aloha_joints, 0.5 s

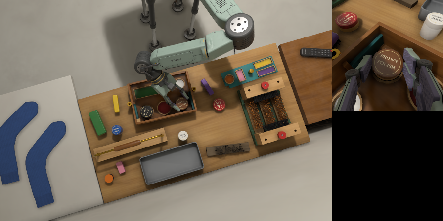R joints -14 109 100 121 116 108 -132, 692 -200 845, 69 38 -61, 49 -87 0, 53. Torso joints 571. Base. Camera 817 -311 1923, -10 4 -99, 34 94 0
[-0.244, 1.908, 1.753, 2.106, 2.026, 1.883, -2.310, 0.44, 0.571, 0.000, 0.000, 0.000]

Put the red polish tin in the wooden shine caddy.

[-0.251, 1.921, 1.730, 2.102, 2.004, 1.887, -2.291, 0.56, 0.571, 0.000, 0.000, 0.000]
